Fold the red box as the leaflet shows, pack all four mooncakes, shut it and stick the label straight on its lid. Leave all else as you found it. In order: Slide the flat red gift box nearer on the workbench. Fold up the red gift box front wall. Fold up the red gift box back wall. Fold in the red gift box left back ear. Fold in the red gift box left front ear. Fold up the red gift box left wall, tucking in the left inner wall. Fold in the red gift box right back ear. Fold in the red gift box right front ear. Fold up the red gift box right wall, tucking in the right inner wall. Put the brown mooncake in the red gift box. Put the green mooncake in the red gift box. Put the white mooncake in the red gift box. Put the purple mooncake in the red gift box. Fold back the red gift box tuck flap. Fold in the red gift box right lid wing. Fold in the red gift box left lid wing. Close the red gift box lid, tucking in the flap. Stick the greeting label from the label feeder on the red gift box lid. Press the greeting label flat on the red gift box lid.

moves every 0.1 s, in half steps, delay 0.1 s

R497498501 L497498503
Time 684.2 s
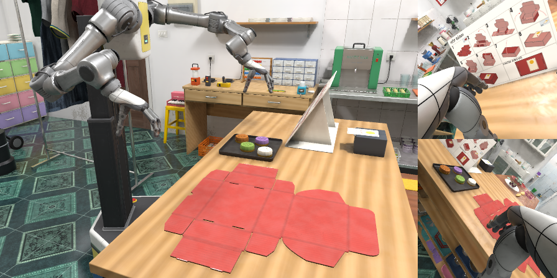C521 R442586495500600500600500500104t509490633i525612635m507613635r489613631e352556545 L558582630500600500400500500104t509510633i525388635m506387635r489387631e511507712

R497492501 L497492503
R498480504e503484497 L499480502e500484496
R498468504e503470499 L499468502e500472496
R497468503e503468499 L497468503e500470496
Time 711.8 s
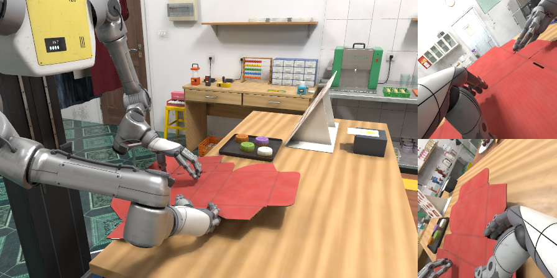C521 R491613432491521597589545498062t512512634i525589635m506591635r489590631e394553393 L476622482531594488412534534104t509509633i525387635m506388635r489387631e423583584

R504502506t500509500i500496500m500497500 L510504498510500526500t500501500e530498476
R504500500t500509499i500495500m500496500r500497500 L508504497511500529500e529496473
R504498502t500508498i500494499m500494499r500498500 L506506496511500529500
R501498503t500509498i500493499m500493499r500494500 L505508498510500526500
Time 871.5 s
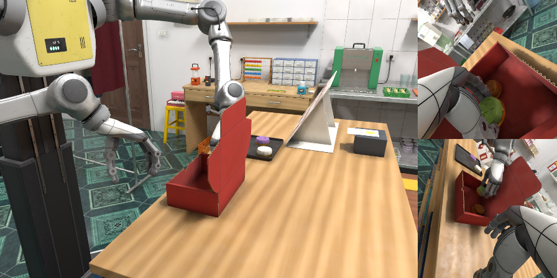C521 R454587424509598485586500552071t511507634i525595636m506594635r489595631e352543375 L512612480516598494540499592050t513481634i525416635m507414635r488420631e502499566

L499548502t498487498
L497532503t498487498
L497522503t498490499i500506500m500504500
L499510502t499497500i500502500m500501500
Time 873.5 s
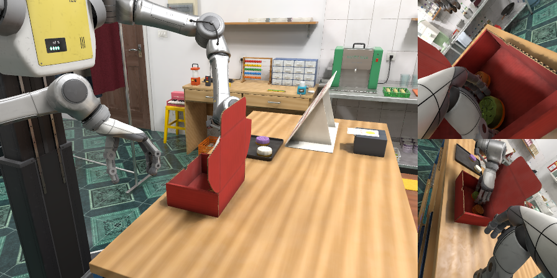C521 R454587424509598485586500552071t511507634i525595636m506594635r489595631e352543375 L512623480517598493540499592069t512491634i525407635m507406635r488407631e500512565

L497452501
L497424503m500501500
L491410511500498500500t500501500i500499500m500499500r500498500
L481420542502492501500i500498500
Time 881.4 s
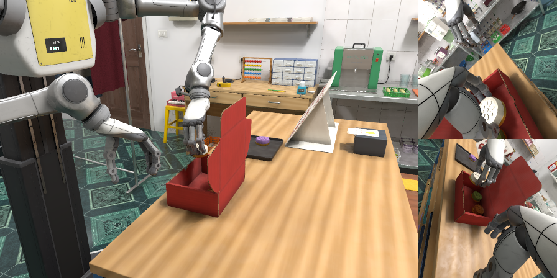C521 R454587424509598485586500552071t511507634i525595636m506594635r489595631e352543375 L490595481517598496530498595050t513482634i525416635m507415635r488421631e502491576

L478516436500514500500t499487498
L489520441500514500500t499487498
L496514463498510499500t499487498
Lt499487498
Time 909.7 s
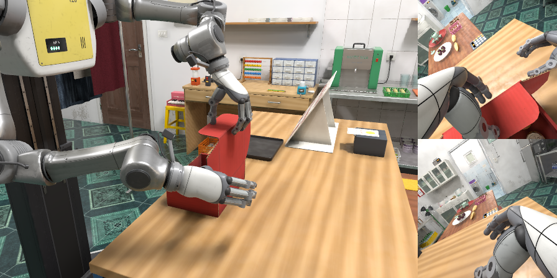C521 R517592419562542566573500431063t512511634i525590635m506590635r489591631e380577421 L511568461479597509411477539051t513485634i525417635m506418635r489417631e502499555

L450442524499500497500t501492500i500504500m500504500r500506500e505462519
L417466544498500495500t502490500i500507500m500507500r500509500
L406494559497500492500t502490500i500510500m500510500r500504500
L409520563497500492500t500498500i500501500m500501500r500504500
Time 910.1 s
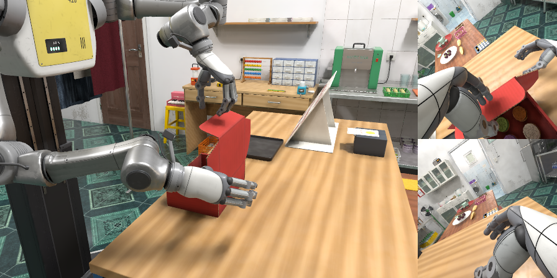C521 R517592419562542566573500432063t512511634i525590635m506590635r489591631e380578421 L499558466483598507410482539036t514476634i525424635m506424635r489425631e503493560

L423544560499500493500t501489498i499506499m500502499r500504500
L438562556498500495500t500501500i500502500m500502500r500503500
L454576550498500495500t500498501r500502500e490558528
L464582541499500493500t500498500i500501500m500500501e488562523
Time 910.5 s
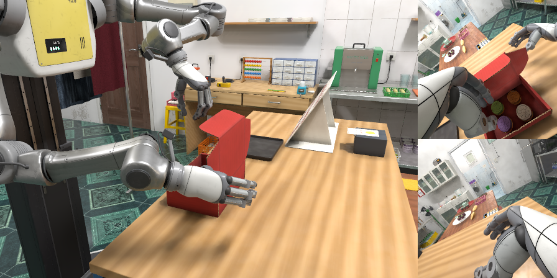C521 R517592419562542566573500432063t512511634i525590635m506590635r489591631e380577421 L485568479489599504409488539025t515470633i525429635m506428635r489428631e502501568

L475584533499502493500t501484496i499508498m500503499e485564520
L485586524497500492500t500499500i500501500m500501500e483564519
L495584517497500492500t500497500i500502500m500502500e481560513
L500582511497500492500t498508502i501496501m500500501e482556512
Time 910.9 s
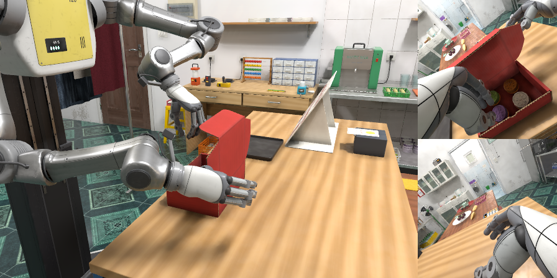C521 R517592419562542566573500431063t512511634i525590635m506590635r489591631e380577421 L481586485495600503408494540016t516463633i524433634m506430635r489429631e499514572

L507578505495500491500e482552507
L509570500495500491500e483544504
L506542501
R497498501
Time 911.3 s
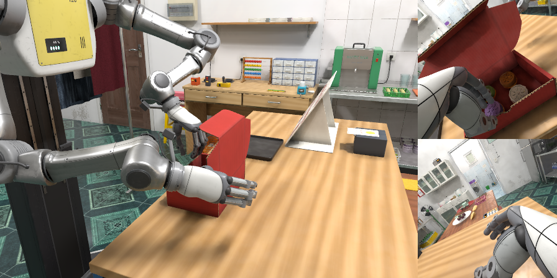C521 R517592419562542566573500431063t512511634i525590635m506590635r489591631e380577421 L483602485500600500408500540023t515469634i525430635m506430636r489429631e495525573

L499500502
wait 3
L498498499
L496498498
hold
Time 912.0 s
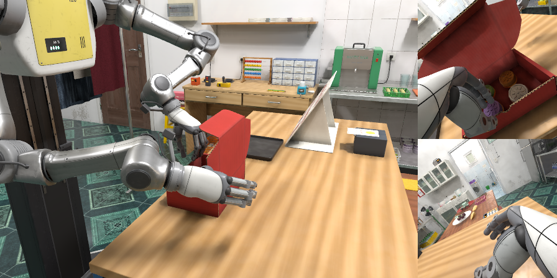C521 R517592419562542566573500431063t512511634i525590635m506590635r489591631e380577421 L484603485501600500408501540023t515469634i525430635m506430636r489429631e494527573

hold
hold
L498526499t500497500i500503500m500504499r500503500
L496550498t501496500i500504500m500506499r500504500
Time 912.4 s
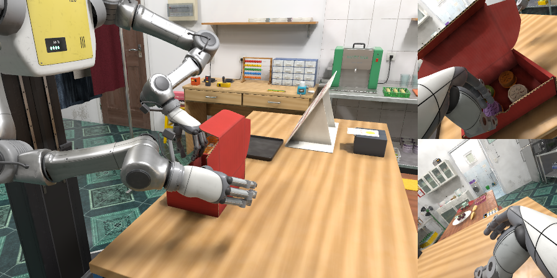C521 R517592419562542566573500431063t512511634i525590635m506590635r489591631e380577421 L483603485501600500408501540023t515469634i525430635m506430636r489429631e494527573

L496552498i500504500m500505500r500504500e488528493
L498538499t501497500i500504500m500504500r500504500e492518494
L498520499t500497500i500504500m500504500r500504500e496510498
R497498501 Li500504500m500505500r500504500
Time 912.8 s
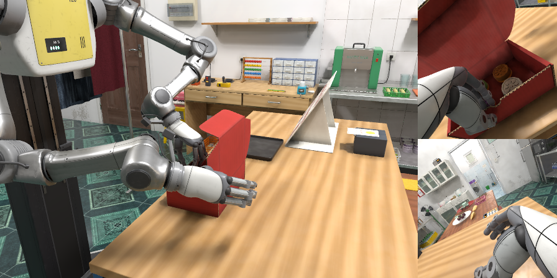C521 R517592419562542566573500431063t512511634i525590635m506590635r489591631e380577421 L483613484500600500408500540013t516465634i525435635m506436635r489434631e492532572

Lt500497500i500505500m500504500r500504500
Lt500497500i500505500m500505500r500504500
L499498502t500497500i500505500m500505500r500504500
R494498499 Lt500497500i500505500r500504500
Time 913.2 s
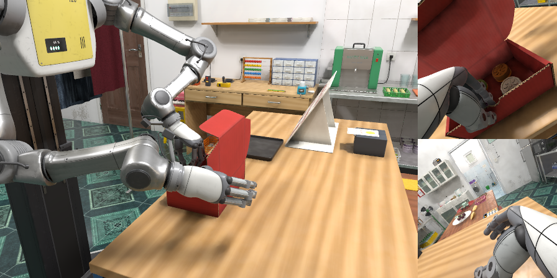C521 R517592419562542566573500431063t512511634i525590635m506590635r489591631e380577421 L483613484501600500408501540004t517461634i525441635m506442635r489439631e491533572

R472498499 Lt501497501m500499500r500505500
R448498499 Lt500501500i499501499m500501499r500504500
R435496513500496500500 L497504503t501490496i498505497m500504498r500506500
R441496531500490500500 L497510503t502479491i497511495m500508497r500503499
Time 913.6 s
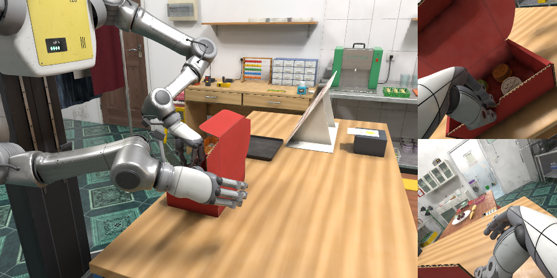C521 R510592419562543566573500431063t512512634i525590635m506590635r489591631e375579421 L483613484501600500408501540001t517461635i525443635m507443635r489444632e492533572

R456498546501486498500 L497508501t503472488i497514494m499508496r500505498
R471498555501482498500t500498500 Lt503473489r500506497
R488500562500478500500 Lt503474489i498512495r500505498
R499500563500476500500t499496500 Lt503474488
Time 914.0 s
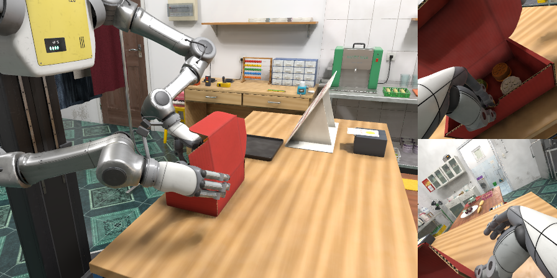C521 R501592429555542572580499440060t513514634i525590635m506590635r489591631e365579419 L483614484501600500408501540000t517459634i524446634m506445634r489445631e491533572

R512498562500476500500t499494500 Lt502474488
R521496557500476500500 Lt502474488i497511495
R528496551502478501500t499494499 Lt502474489
R533498543499482502500 Lt502474489
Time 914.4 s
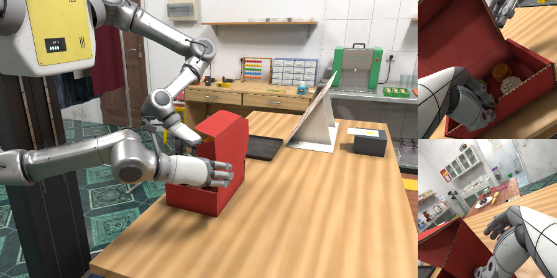C521 R504592441541542581589499455065t512510634i525590635m506590635r489591631e370575412 L483614484501600500408501540000t517459633i525446635m506445634r489445632e491533572

R537498536500490500500t500499500 Lt502474489
R536498527500496500500 Lt502474489
R536498518t500502501 Lt502474488m500506497
R537498510t501504500 Lt502474488
